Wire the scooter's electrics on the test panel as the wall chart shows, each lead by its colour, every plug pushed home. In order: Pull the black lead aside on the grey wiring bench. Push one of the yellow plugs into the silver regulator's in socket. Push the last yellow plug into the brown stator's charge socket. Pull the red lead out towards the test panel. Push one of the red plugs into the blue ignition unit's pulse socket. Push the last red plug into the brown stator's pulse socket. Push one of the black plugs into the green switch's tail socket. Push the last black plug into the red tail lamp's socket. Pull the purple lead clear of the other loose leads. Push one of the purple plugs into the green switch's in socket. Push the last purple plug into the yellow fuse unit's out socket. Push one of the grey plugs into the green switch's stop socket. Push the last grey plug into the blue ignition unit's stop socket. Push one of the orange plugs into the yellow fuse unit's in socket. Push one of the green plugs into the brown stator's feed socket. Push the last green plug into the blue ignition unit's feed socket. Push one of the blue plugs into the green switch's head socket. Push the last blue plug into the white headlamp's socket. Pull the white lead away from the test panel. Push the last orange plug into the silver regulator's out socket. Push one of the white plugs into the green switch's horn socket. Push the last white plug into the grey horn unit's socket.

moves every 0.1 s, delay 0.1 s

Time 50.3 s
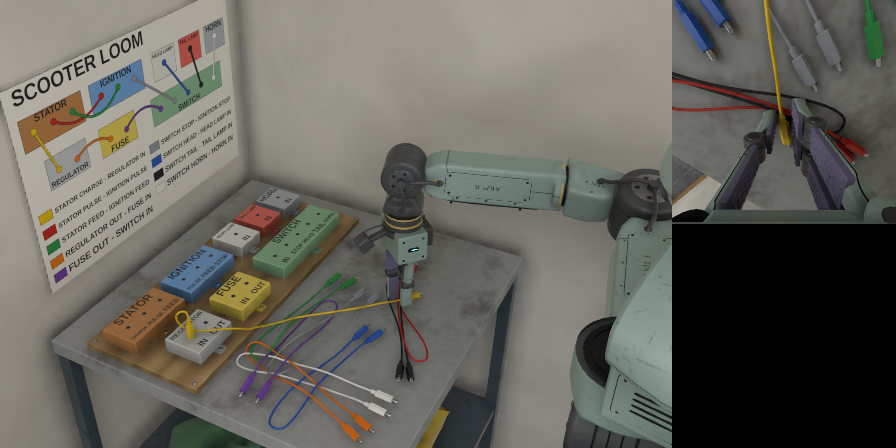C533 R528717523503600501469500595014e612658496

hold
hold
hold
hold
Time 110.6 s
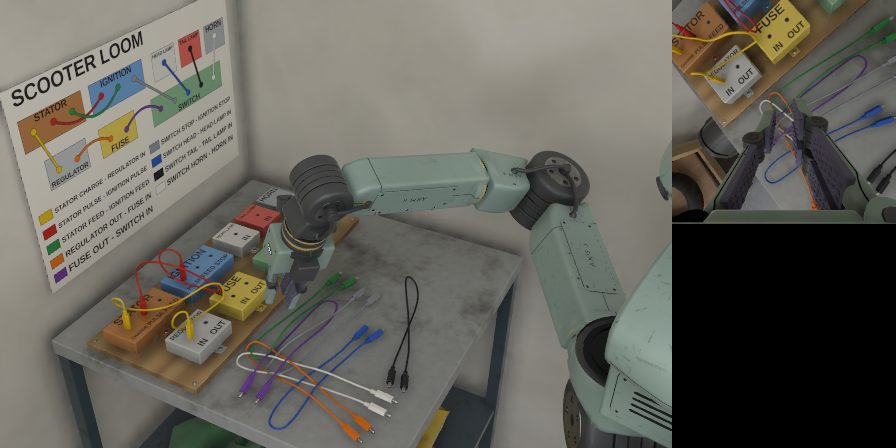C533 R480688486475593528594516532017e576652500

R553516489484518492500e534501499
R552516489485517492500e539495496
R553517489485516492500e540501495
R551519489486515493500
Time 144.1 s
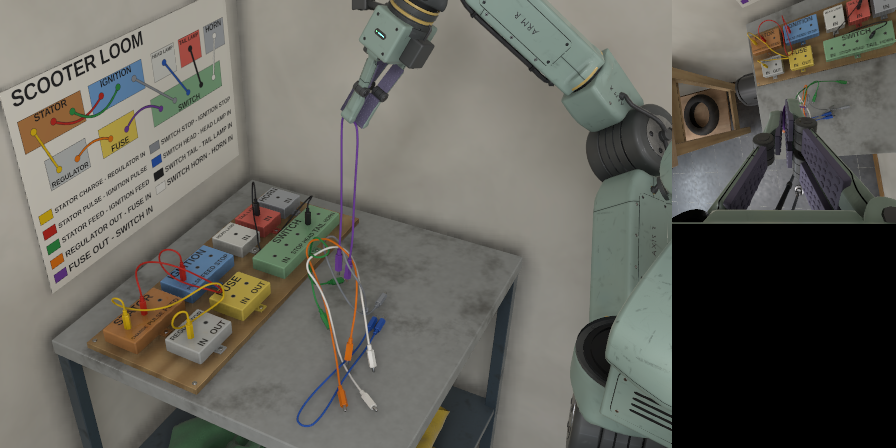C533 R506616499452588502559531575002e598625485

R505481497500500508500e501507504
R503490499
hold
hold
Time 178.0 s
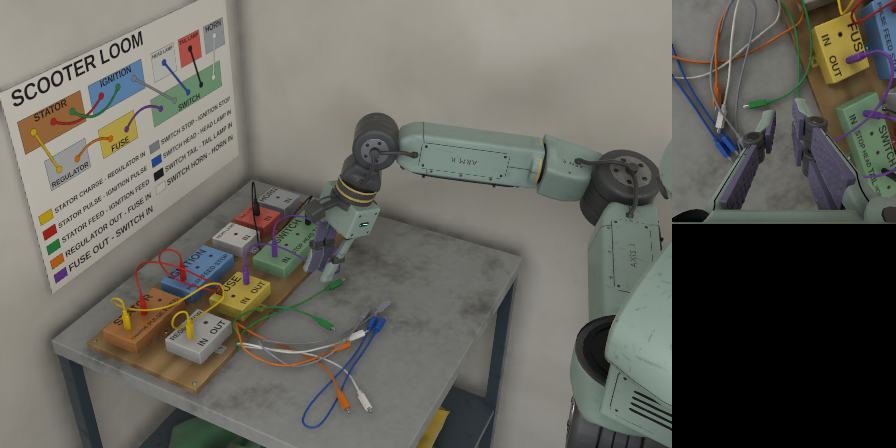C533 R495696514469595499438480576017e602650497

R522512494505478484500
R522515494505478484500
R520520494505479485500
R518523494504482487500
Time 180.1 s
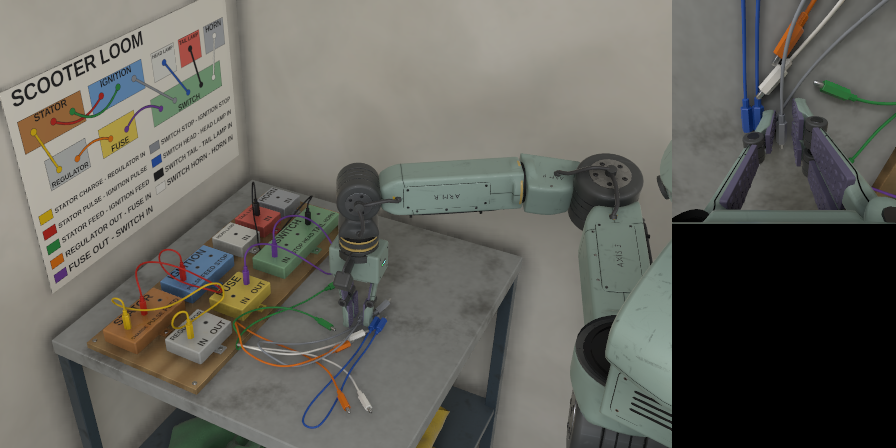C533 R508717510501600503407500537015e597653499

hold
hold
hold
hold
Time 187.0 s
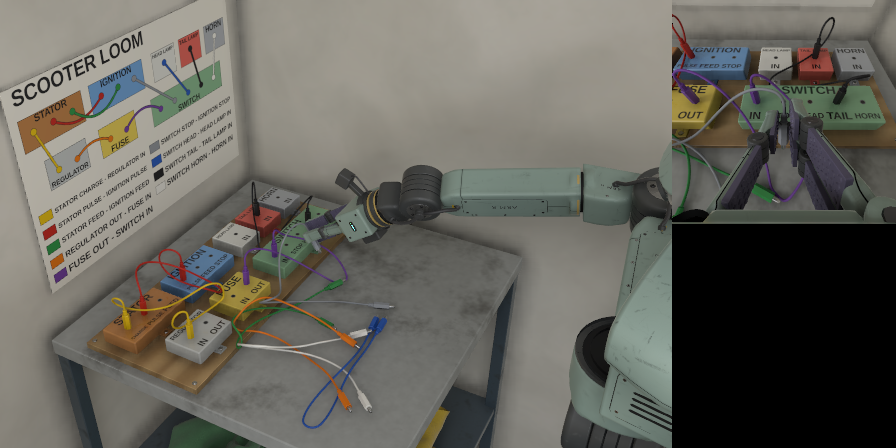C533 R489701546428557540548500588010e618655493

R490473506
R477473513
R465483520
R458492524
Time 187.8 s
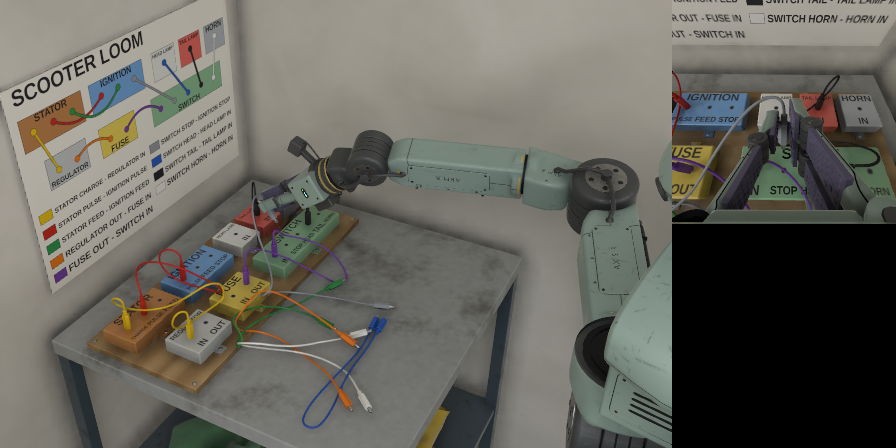C533 R469693557429558539548500588010e597655500

R509520495e509503499
R504510497
hold
hold
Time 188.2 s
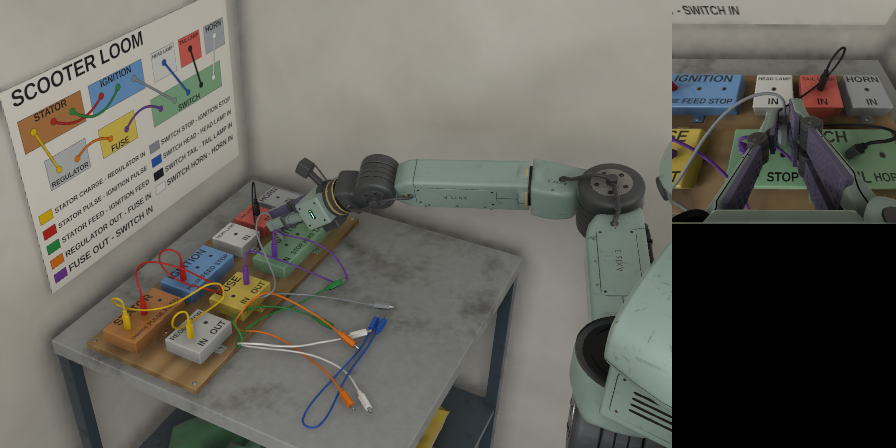C533 R472701556428557540548500588010e600657500

R500501500
hold
hold
R501503499
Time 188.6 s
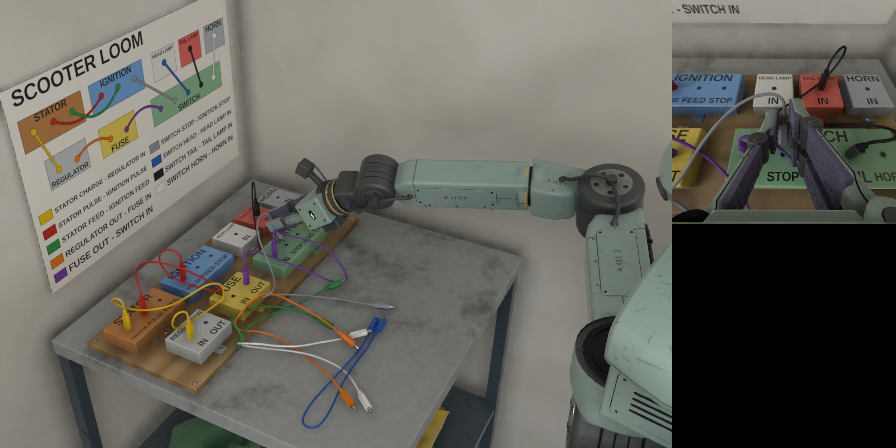C533 R472701556428557540548500588010e600657500

R502506499
R503507499
R503506498
R504509498
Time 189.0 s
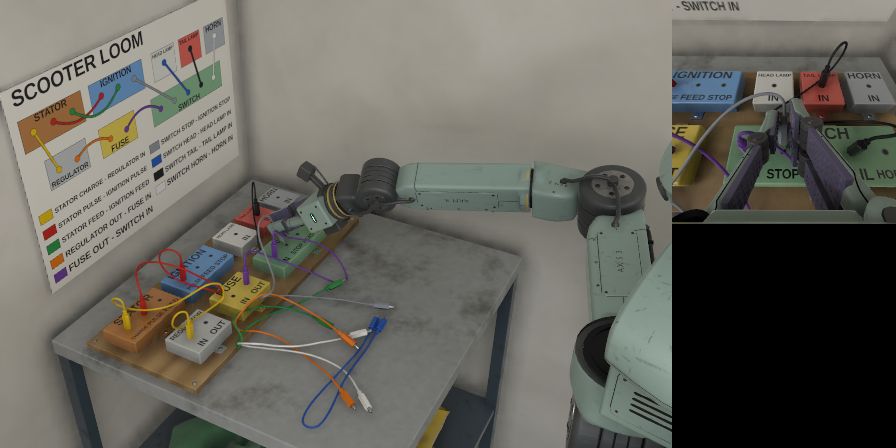C533 R473702555428557540548500588010e601658500

R504510498
R505508497
R507508496
R509507495
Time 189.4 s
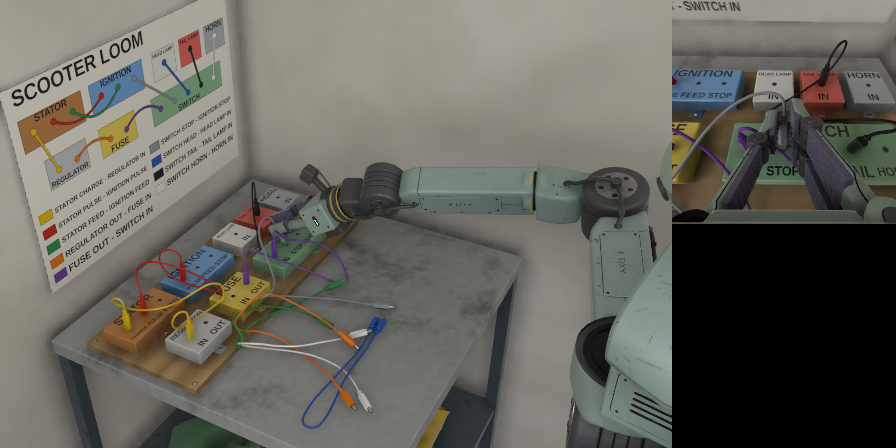C533 R473703555427555540548499588010e602659499

R509507495
R509508495
R507507496
R504508498
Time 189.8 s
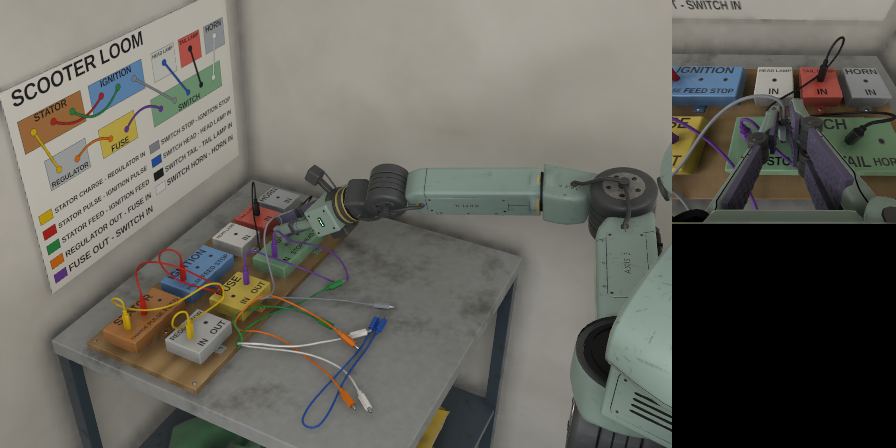C533 R476703554427555540548499588011e605658499

R500508500
R499510501
R499513501
R500516501
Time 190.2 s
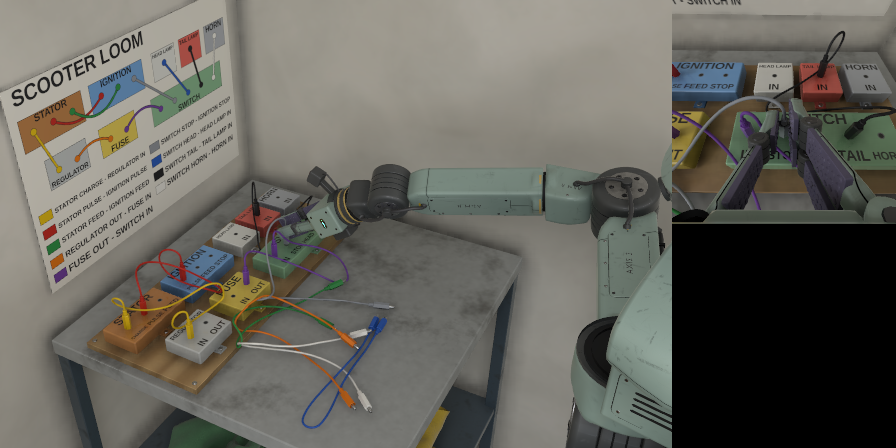C533 R477703553428556540548499588009e605658499

R500516501
R500516501
R500517501
hold
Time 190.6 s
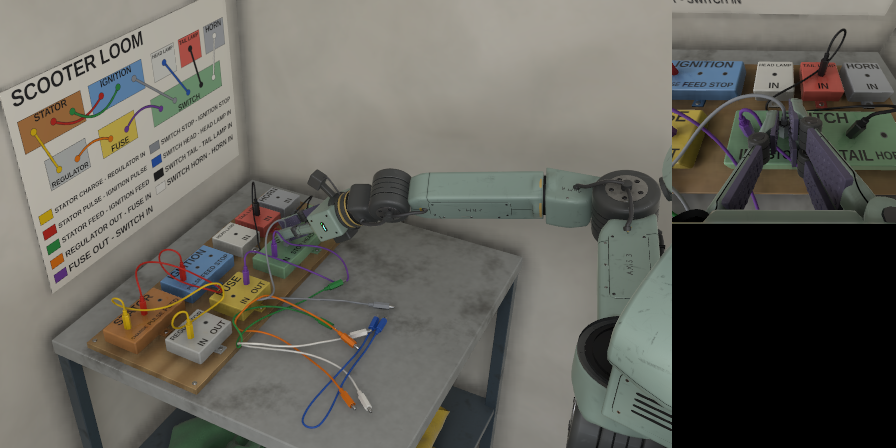C533 R477704553427555540548499588009e606660499

hold
R499509501
R499502501498501497510
R499500501498501498507
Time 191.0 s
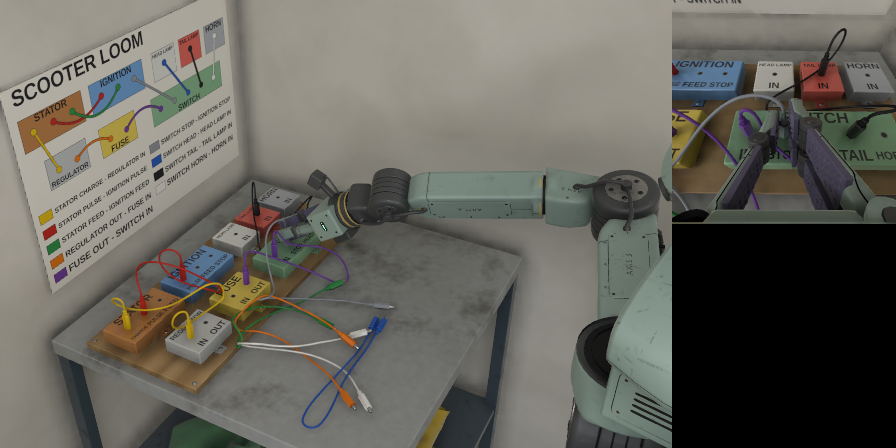C533 R476704553427556540548499588009e606660499

R500500500499500499500
R500499500
hold
hold
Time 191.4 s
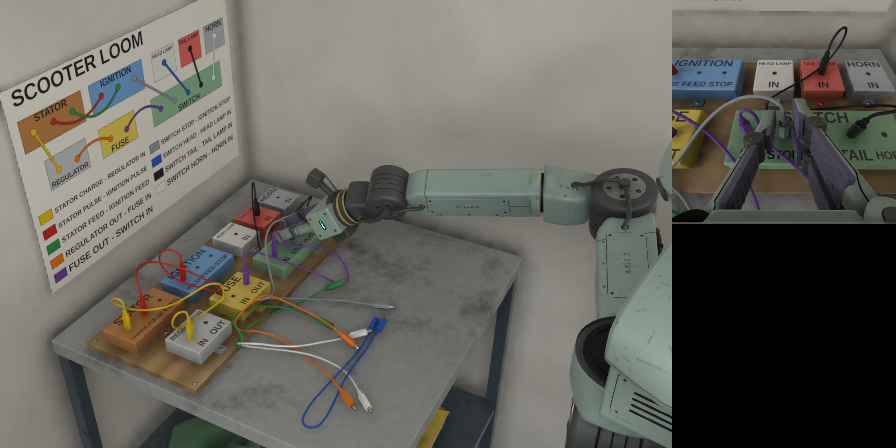C533 R476704553428557540548500588016e605659499

hold
R510489494499499498500
R520478489498498494500
R525471488496497489500
R523472487494496485500
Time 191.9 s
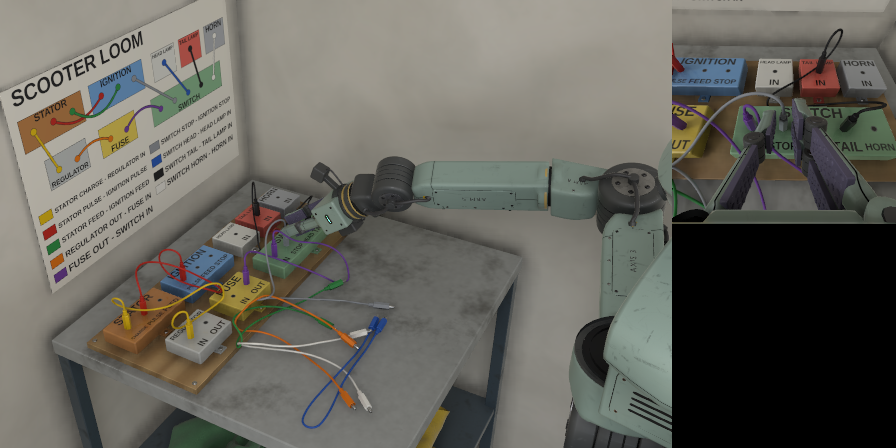C533 R481700551430561538547499588016e608654497

R523480483493494483500
R523490479493494482500e499494498
R523498478493494482500e498501501
R521505477493494482500e493504504
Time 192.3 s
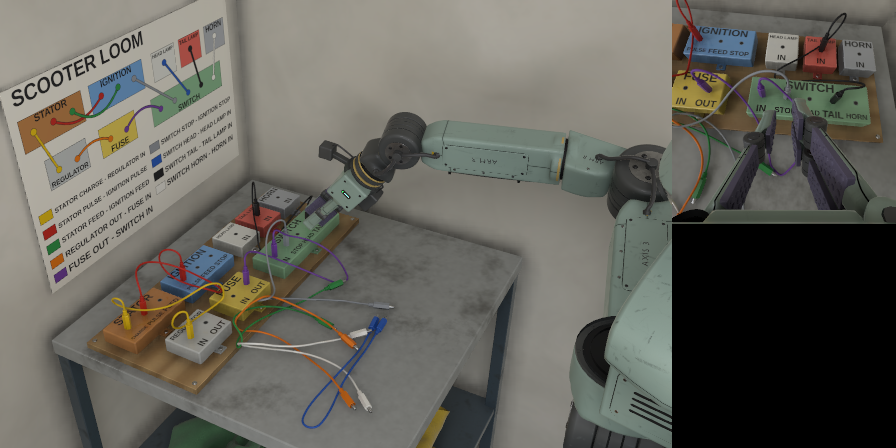C533 R491691544445578528540496591016e609647494

R521508478493494482500e492500503
R520510478493494482500e490496502
R520511478493495482500e488501504
R520513478493495482500e488504505
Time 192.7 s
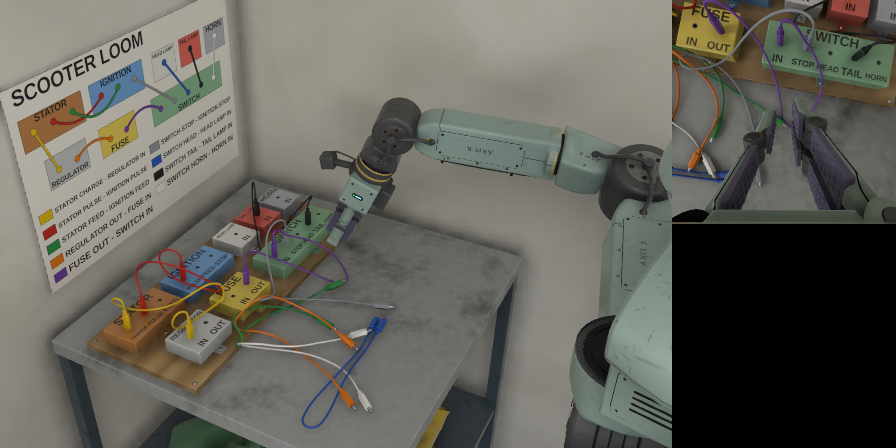C533 R500694535465592515531496595016e607646495

R520515478493494482500
R520518477493494482500
R518523478494495483500
R515526482495496485500
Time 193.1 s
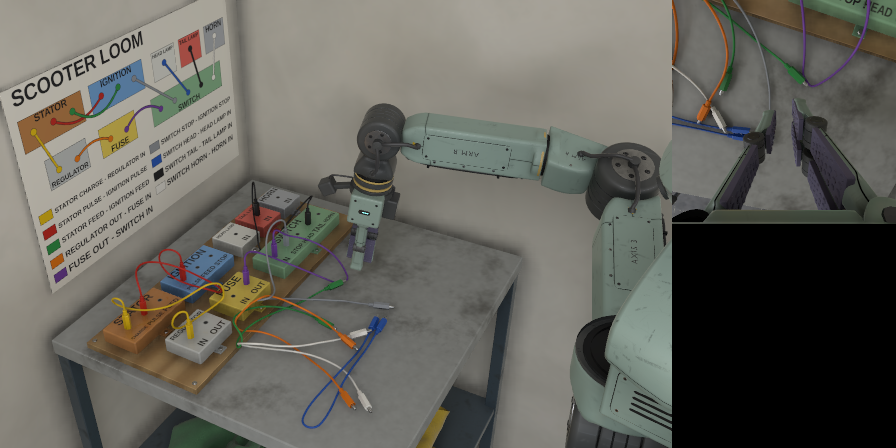C533 R509700525490599504522498597016e602646496

R511526488496497491500
R505521495
R502512498500500499500
R500503500
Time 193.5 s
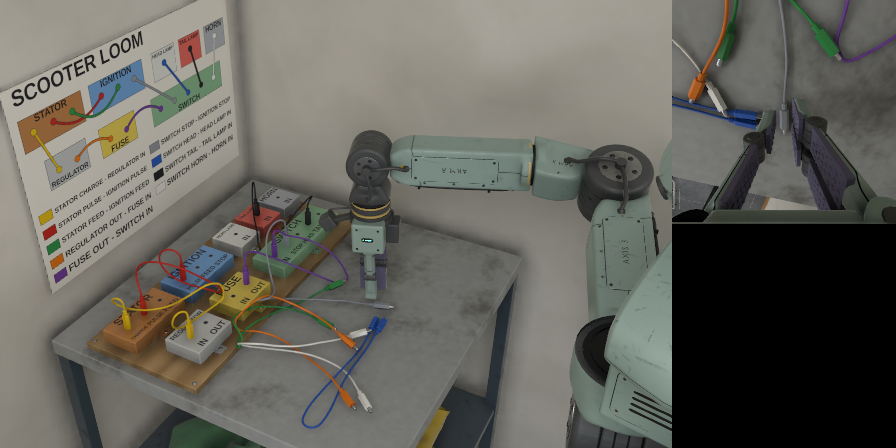C533 R514711520503600499518500598016e600649497

hold
R500500500
R500501500
R500506500
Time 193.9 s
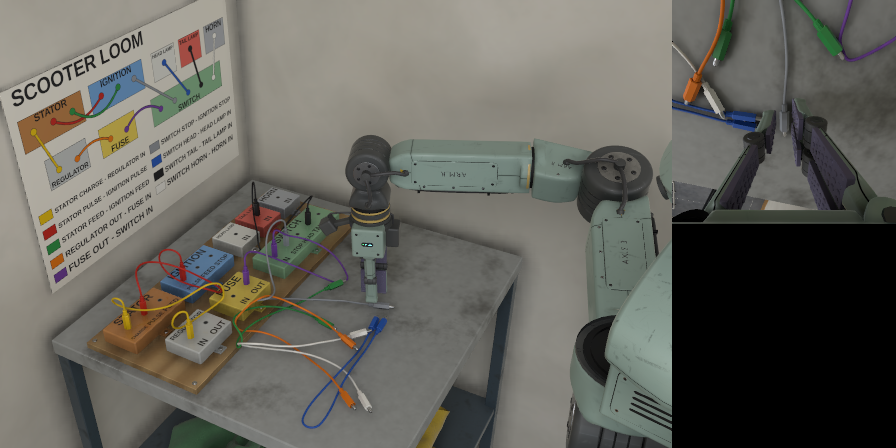C533 R514711520504600500518500598016e599649497

R500511500
R499512500
R499511500
R500508500
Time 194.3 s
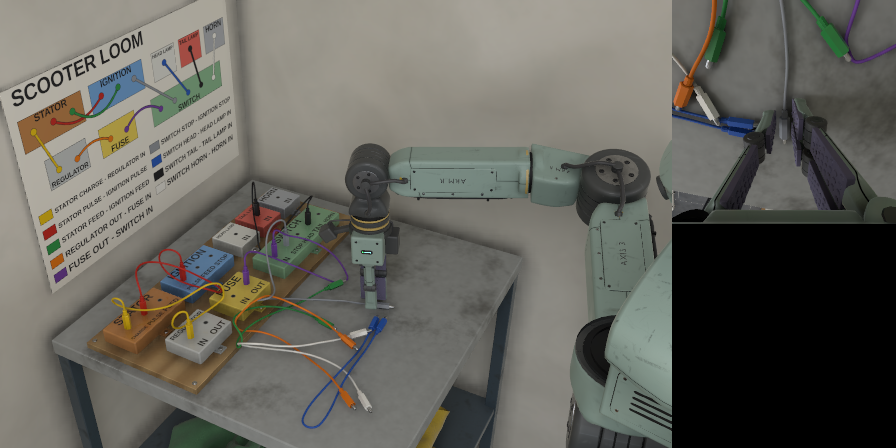C533 R514716520504600500518500598016e599650498

R500505501
hold
R500501500
R500501500500500500483
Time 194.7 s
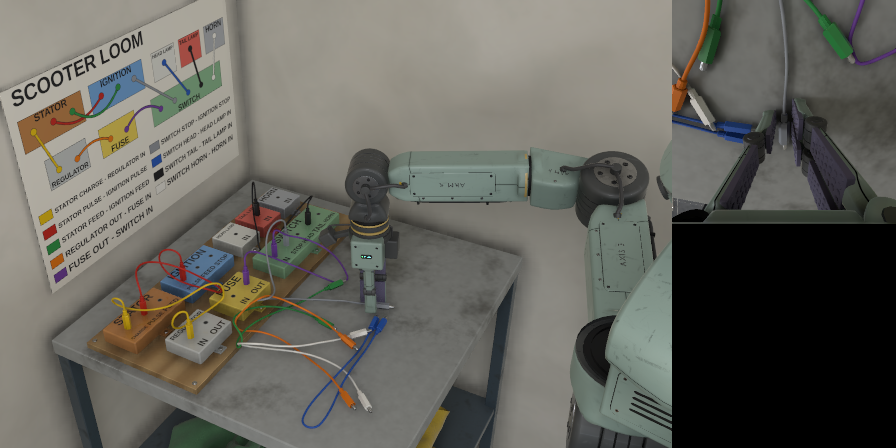C533 R514717520504600500518500598016e599651498

hold
hold
hold
hold
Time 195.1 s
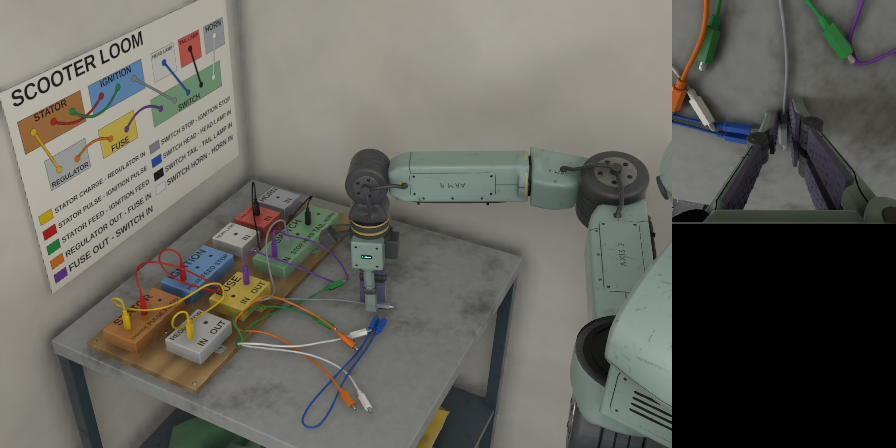C533 R514718520504600500518500598011e599651498

hold
hold
hold
R494486502500501502500
R486472505501502505500
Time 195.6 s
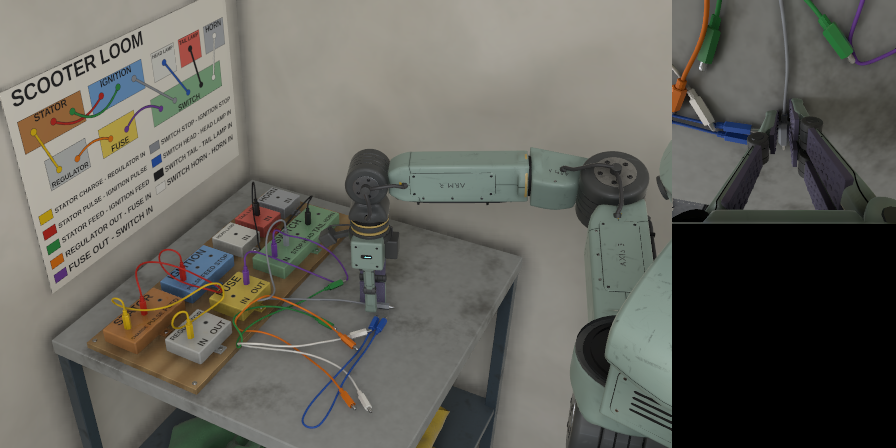C533 R514718520504600500518500598010e599651498

R477463509503502508500
R470462512505503511500
R464464514505504514500
R460466515506505515500
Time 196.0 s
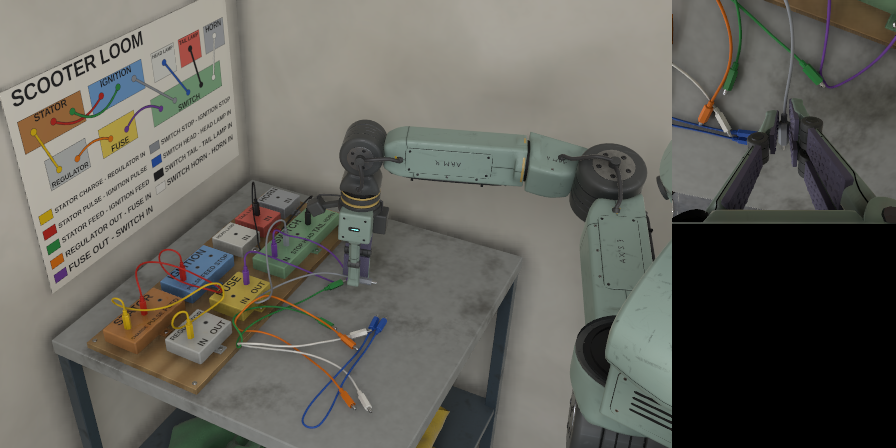C533 R505703523493600503522498598010e596647497

R459469516506505516500
R458470516506505517500
R458471517507505517500
R457474517507505517500
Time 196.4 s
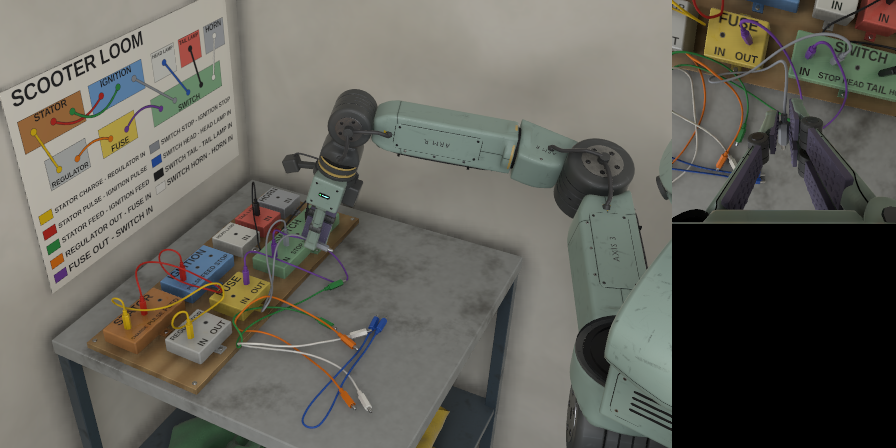C533 R487689530470595512530497595010e591646498

R456480517507505517500
R455485517507506518500
R454491517507506518500
R453495518507505517500
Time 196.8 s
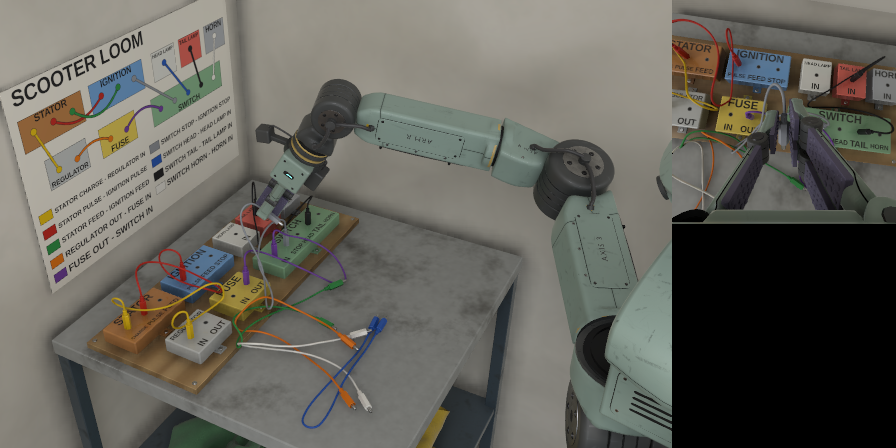C533 R467680537449583524538496592010e584647498

R450500519507505517500
R452506518506505516500
R459520515505504514500
R471535510505503511500
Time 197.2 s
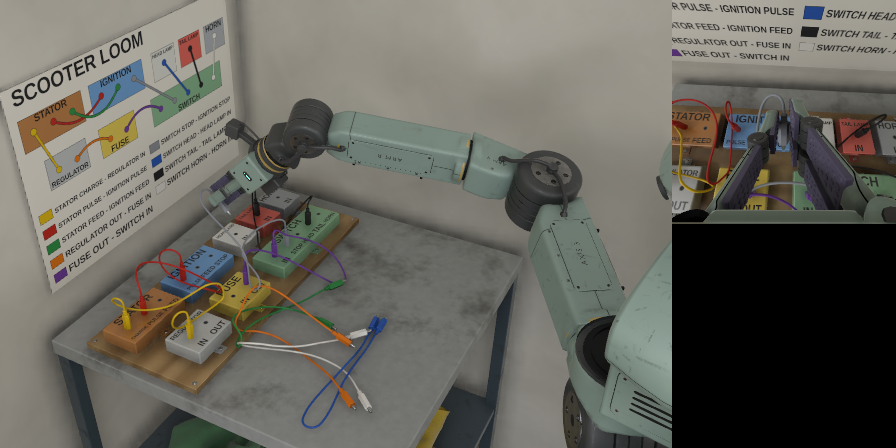C533 R446679545434566535545499589010e573653500

R484540506503502507500
R493540501
R499531500
R501524500
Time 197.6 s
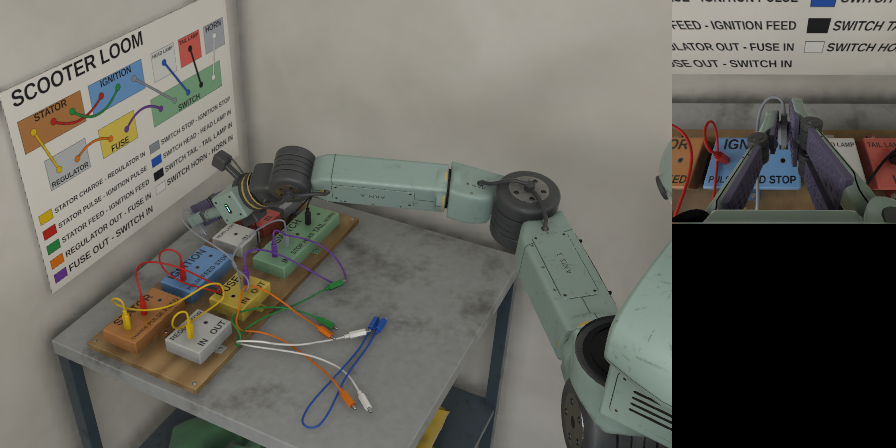C533 R438694548428557539548500588010e570662502

R500513500
hold
hold
hold
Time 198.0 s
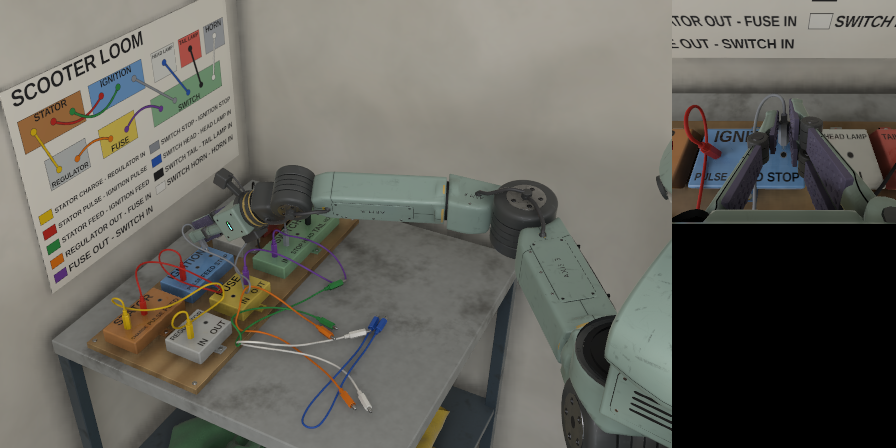C533 R438701548428557539548500588010e570665502

R502503500
R502507499
R503507499
R503506498
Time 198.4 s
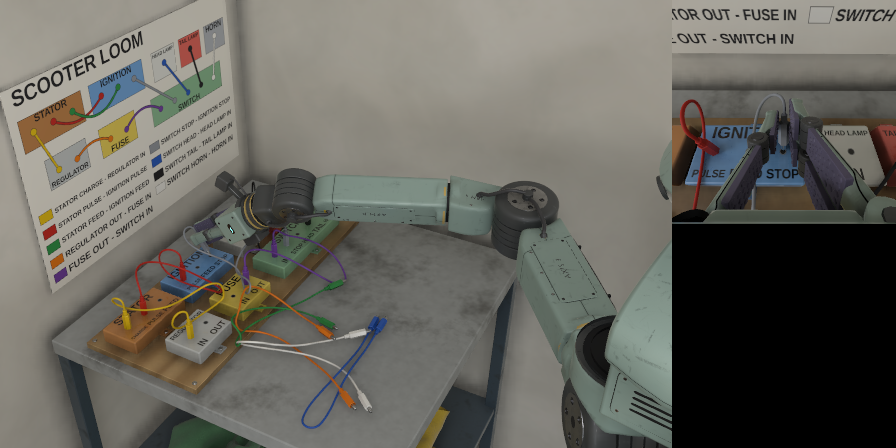C533 R438702547428557539548500588010e570666502

R503506498
R504508497
R505507497
R507507496
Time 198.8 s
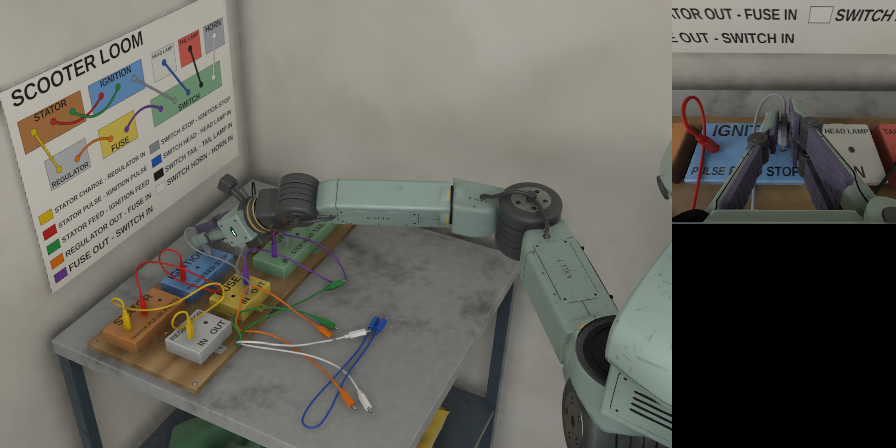C533 R439702547427555540548500588010e572667503

R509507495
R509507495
R508508495
R507506496
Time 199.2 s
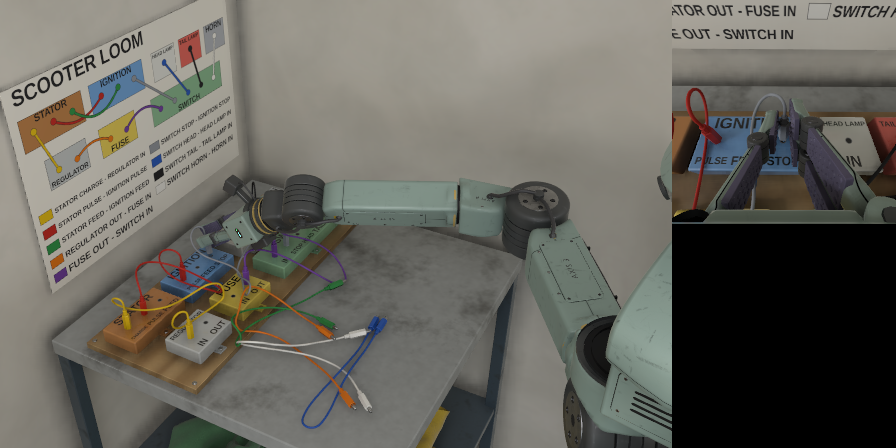C533 R442702545427556540548500588011e574666503

R503506498
R500507501
R499510501
R499514501
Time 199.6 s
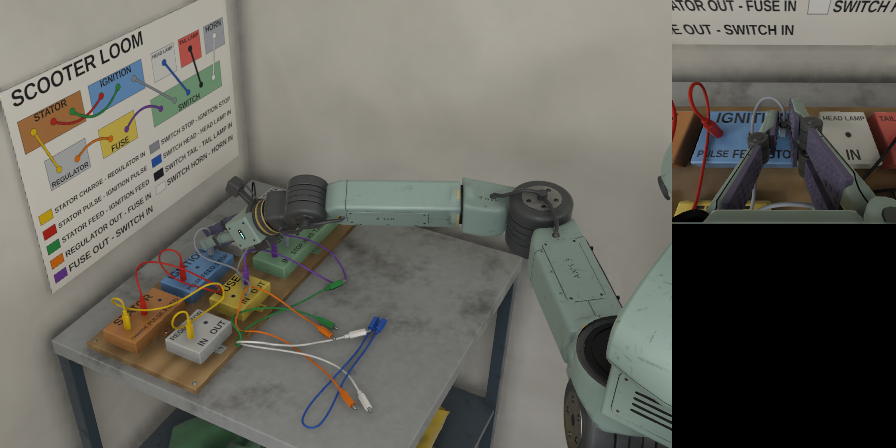C533 R443703545428557540548500588010e576666503

R499516501
R499517501
R500515500
R500516500
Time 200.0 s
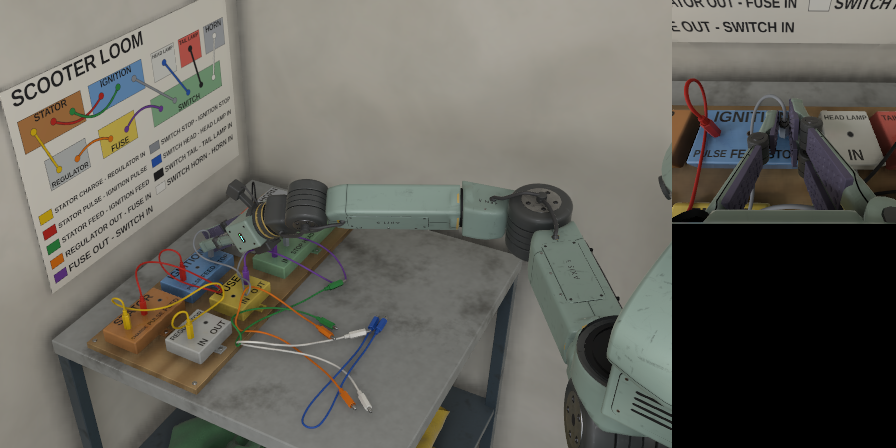C533 R442704545427556540548500588010e576668503

hold
hold
R500508500
R500502500498501497510
R500500500499500498507
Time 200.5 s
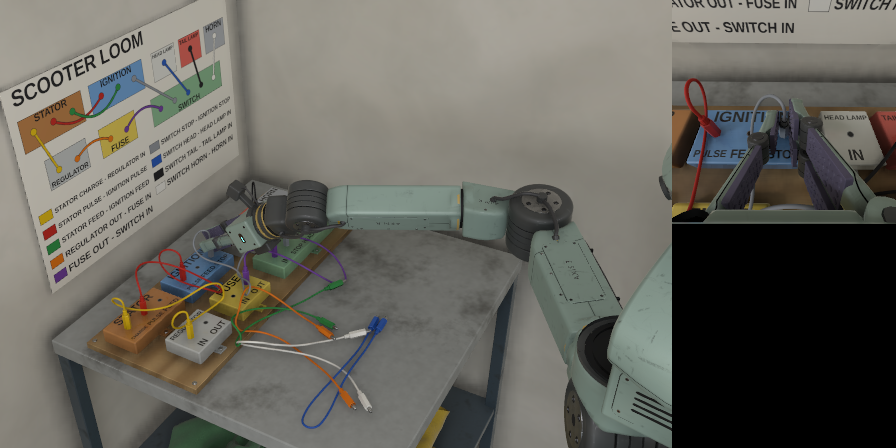C533 R442704545427556540548500588010e576668503

hold
hold
hold
hold
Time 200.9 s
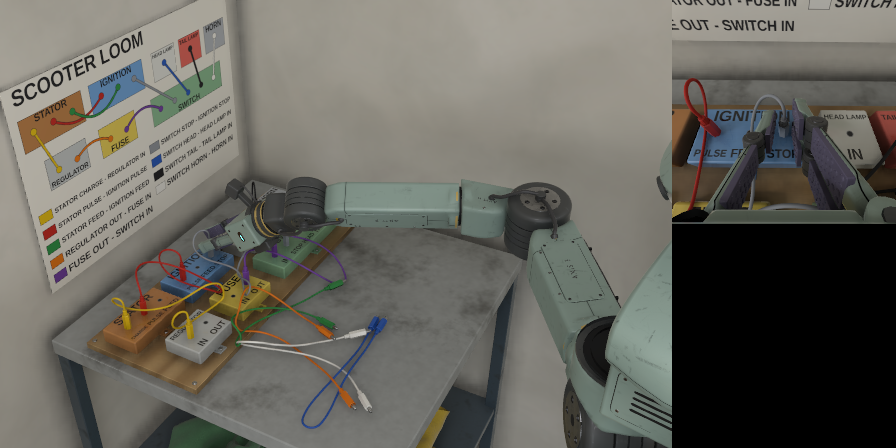C533 R442704545428557540548500588017e575667503

R509490495499501499500
R518478490498501498500
R523466488495501493500
R523462487492502488500
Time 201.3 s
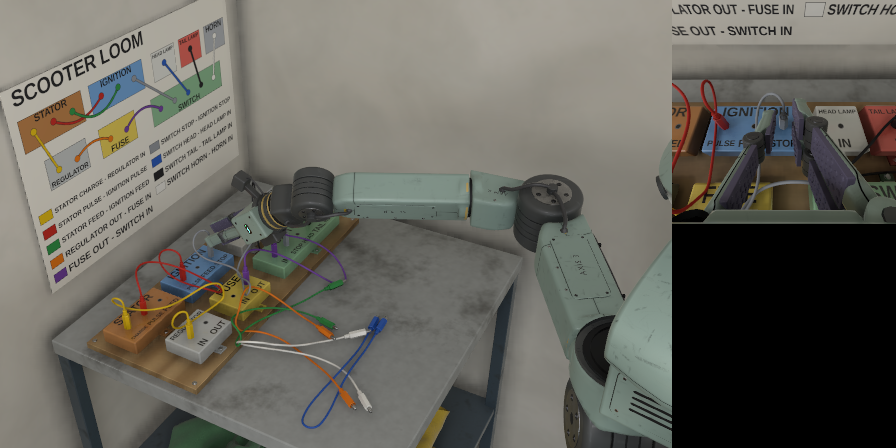C533 R448698542430560539549500587017e579663503

R524461484490503486500
R526467481490503485500
R528478478490502485500
R530488476489503485500e499489496
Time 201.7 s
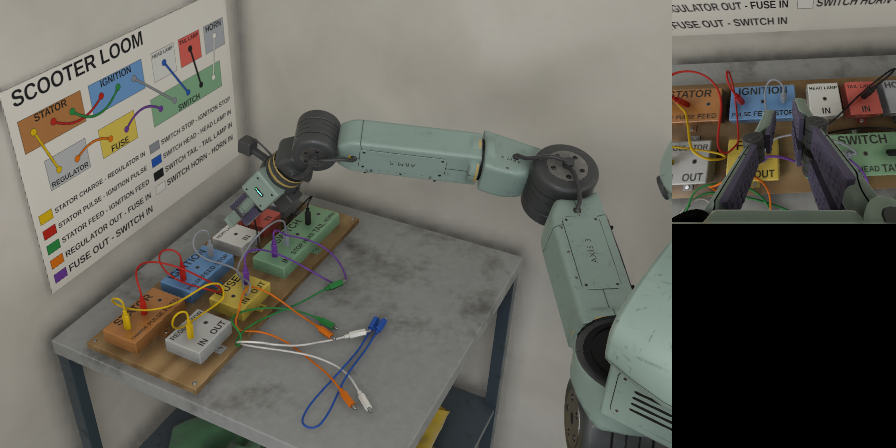C533 R459683535445577532553502585017e580649499

R532498476489503485500e500496498
R531505476489503484500e499501500
R530511476489503484500e497506502
R528517477489503485500e497505502
